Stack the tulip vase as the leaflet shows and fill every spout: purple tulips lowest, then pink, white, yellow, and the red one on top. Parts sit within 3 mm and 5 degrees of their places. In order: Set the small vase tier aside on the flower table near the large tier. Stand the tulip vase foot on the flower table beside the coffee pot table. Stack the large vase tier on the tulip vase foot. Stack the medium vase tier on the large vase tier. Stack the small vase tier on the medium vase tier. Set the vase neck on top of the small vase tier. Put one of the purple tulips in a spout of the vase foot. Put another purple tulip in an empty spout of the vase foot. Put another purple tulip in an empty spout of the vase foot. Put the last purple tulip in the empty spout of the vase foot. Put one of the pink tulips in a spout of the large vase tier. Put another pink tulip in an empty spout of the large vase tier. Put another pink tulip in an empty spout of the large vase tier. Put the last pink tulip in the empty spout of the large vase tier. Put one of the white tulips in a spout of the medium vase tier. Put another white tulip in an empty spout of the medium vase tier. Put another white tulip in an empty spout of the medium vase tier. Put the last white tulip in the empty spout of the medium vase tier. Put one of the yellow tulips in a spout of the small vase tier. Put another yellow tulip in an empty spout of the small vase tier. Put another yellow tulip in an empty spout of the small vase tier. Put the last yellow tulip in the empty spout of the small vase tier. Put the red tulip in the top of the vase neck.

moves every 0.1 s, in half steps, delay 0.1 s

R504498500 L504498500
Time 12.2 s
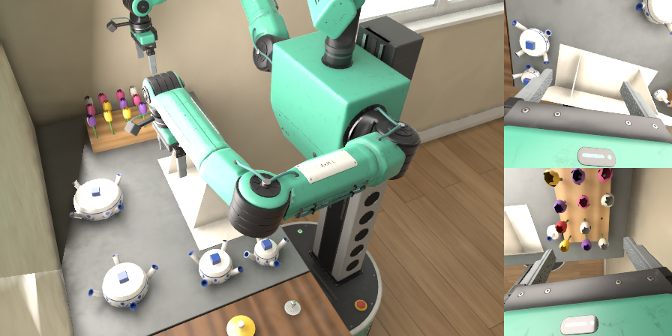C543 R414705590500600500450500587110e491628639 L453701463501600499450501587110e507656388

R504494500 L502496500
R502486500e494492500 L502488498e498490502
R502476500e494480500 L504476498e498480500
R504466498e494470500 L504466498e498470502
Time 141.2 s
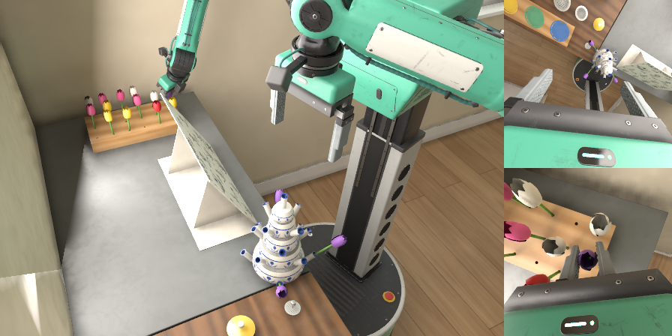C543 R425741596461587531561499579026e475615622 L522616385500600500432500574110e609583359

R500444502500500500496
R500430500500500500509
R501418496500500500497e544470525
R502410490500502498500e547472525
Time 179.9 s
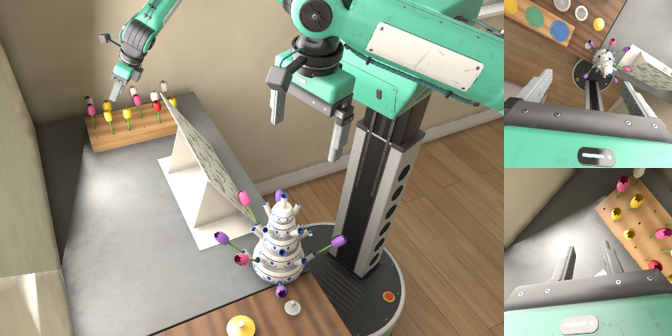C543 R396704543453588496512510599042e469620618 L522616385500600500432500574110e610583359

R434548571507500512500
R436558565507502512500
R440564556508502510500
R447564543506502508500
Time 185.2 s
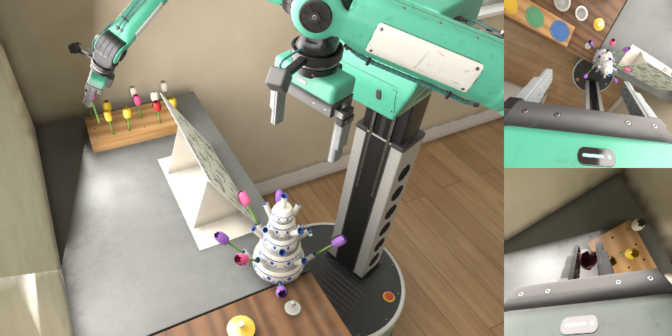C543 R374710544449586503493492599024e458622606 L522616385500600500432500574110e610583359

R566454421514476493500e486490482
R572454422514474493500e484494482
R575454425514474491500e482492479
R576456429514474491500e484492474
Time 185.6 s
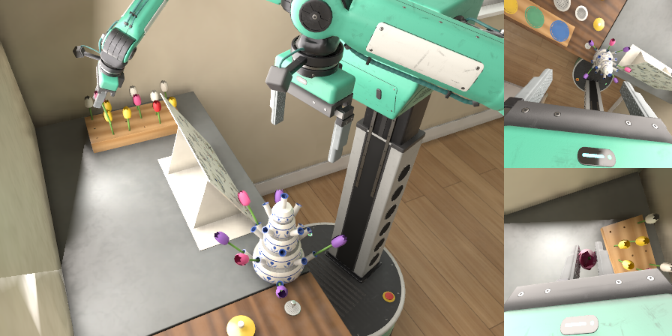C543 R388700527452588503474482595024e456619603 L522616385500600500432500574110e610582359

R576458429514472491500e479488466
R576458429514472493500e476486464
R578458430514472493500e473486457
R580458430514470491500e472482452
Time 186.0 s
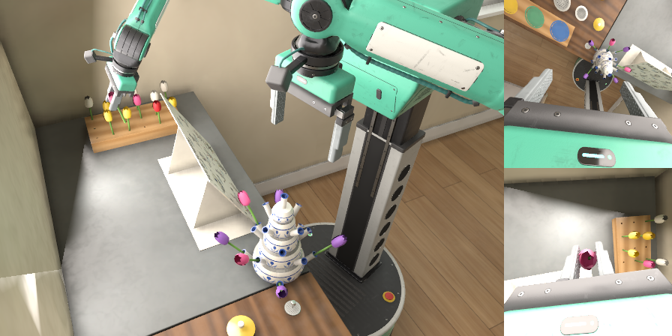C543 R404692512457590504454475585024e453617598 L522616385500600500432500574110e610582359

R580460428514470491500
R580460428512470491500
R580462428512470491500
R580464428512470491500
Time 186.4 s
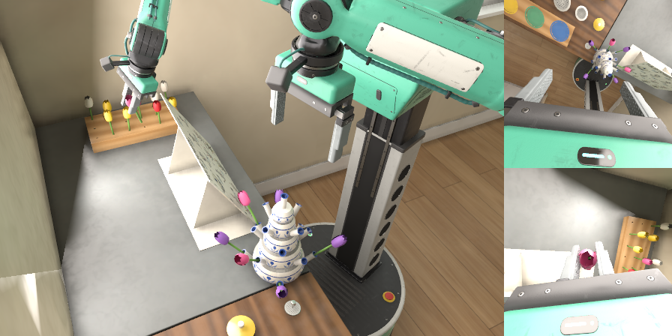C543 R421684497462592504435470570024e447613588 L522616385500600500432500574110e610583359

R580468428512468491500e470474417
R580472428512468491500e473470414
R582476429512468491500e476472408
R586480430512468491500e481476407
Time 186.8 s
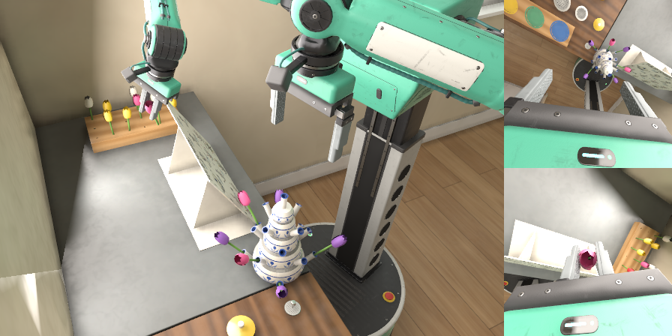C543 R438677482467594505419469550024e441608572 L522616385500600500432500574110e610582359

R587482428510466492500e484482402
R586488430510466492500e489484399
R588494430509466490500e495484396
R586500430509468490500
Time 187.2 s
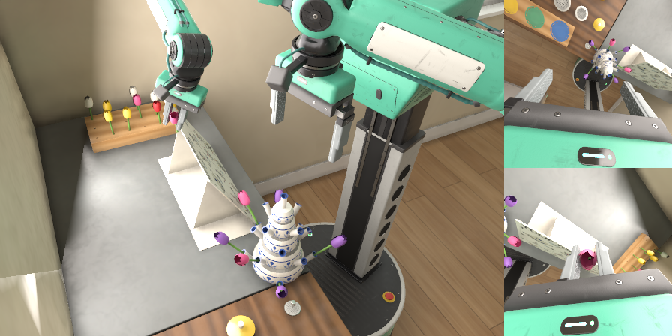C543 R456675466472596505408471525024e438603551 L523616385500600500432500574110e610582359

R586502430509468490500
R586504430509468490500
R584508429506468491500
R583512427506468491500e523506390
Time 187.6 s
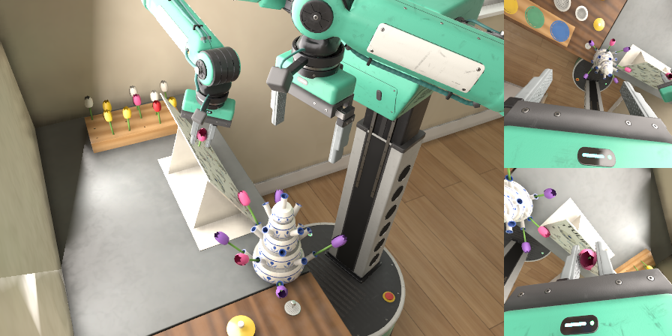C543 R474675451478597506403477501024e439602529 L523616385500600500432500574110e610583359

R583514427506470491500e529508392
R582516429506470491500e531512401
R582520429504470491500
R580524428504472493500
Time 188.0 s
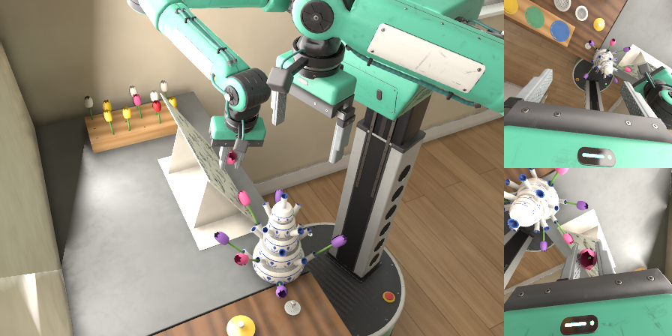C543 R492679435482598506404484477024e445604506 L523616384500600500432500574110e610582359

R580528430504472493500
R577530432502472492500
R579536436502474492500e551534422
R580540439502474492500e554532426
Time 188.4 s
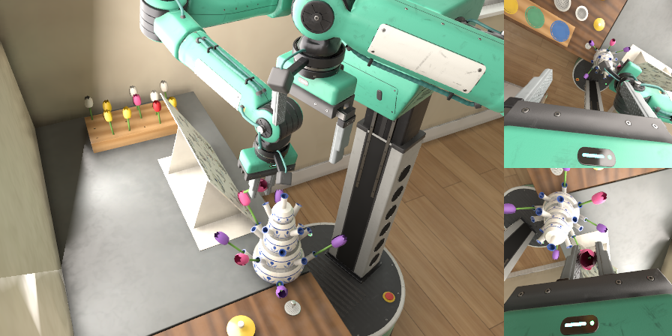C543 R509686419487599506410491458024e455610486 L523616384500600500432500574110e610582359

R581546443502474492500e559538430 Le494508499
R580552449502476492500e561544434
R578558457501478494500
R578562465499478494500
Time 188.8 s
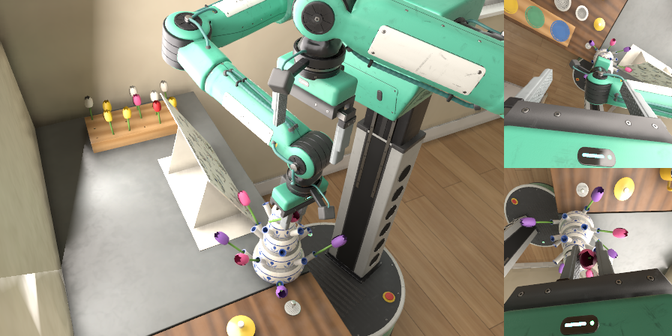C543 R526696407491599507419497442024e468618471 L523616384500600500432500574110e610583359

R580568475499480494500
R575572485499484496500
R569570495499490498500
R557562503e547540476
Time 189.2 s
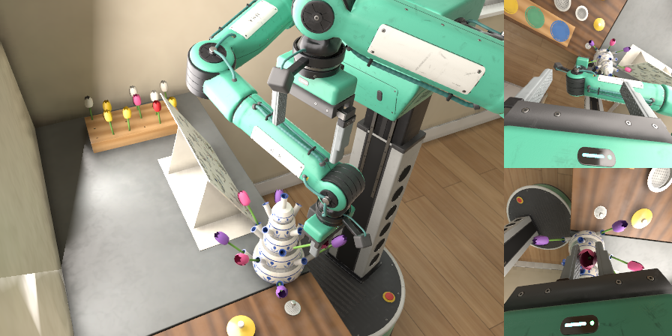C543 R543712402493600507427500431024e481629461 L523616384500600500432500574110e609583359

R542546506
R527530506
R513516505
hold
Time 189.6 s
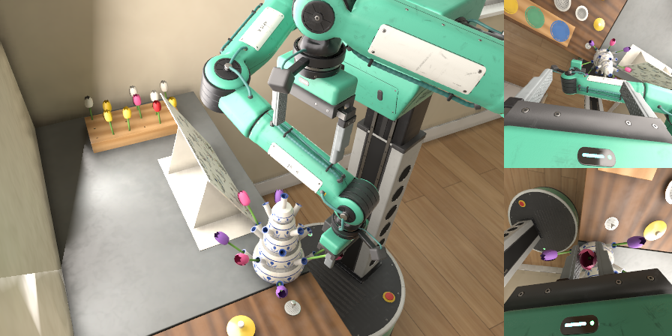C543 R551721402494600506428500431024e488636458 L523616384500600500432500574110e609583359

hold
R499496504
R499498506
R496506509
R493514513498498500500
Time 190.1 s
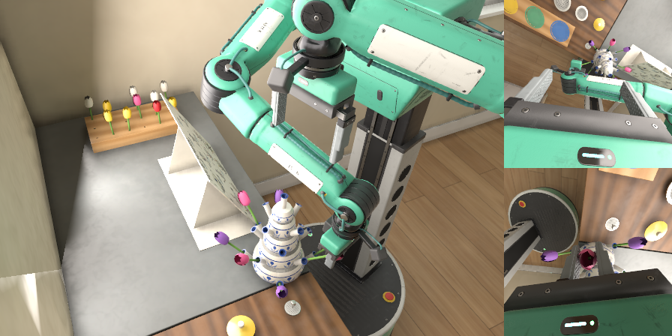C543 R551721402494600506428500431024e488637458 L523616384500600500432500574110e609583359

R490518516
R490518516
R490518516498500500500
R488520516
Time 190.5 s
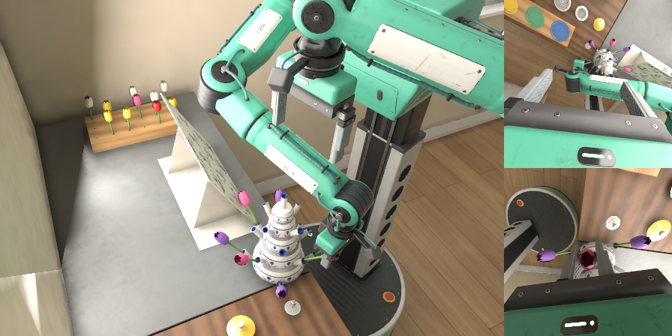C543 R549725405494600505428499430024e486638459 L523616384500600500432500574110e609583359

R488520516
R489518514
R489518514
R491516514
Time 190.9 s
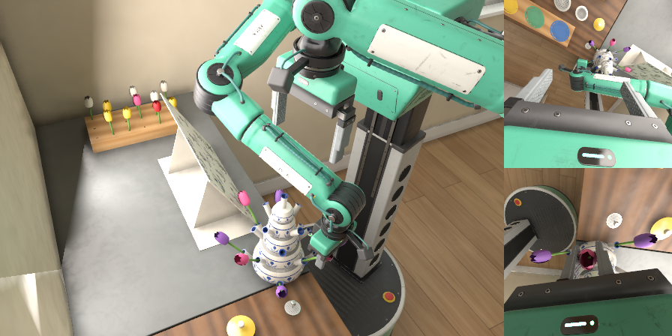C543 R547729407494600505428499430024e484641461 L523616384500600500432500574110e609583359

R495510511
hold
hold
hold
R500498502
